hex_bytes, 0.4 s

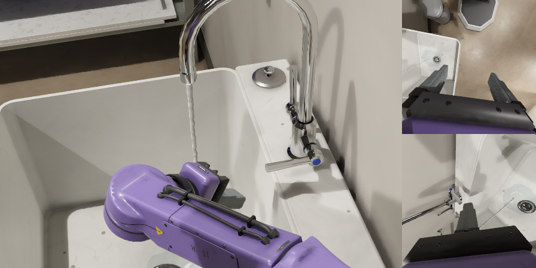R 7 732 642, 56 62 55, -45 79 -42, 0. L -420 521 492, 0 100 0, -98 0 -18, 94. Camera 1684, -4 68 73, 100 5 0

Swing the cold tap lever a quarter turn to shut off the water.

79A83799B9957876F3FFD800800800800800800000
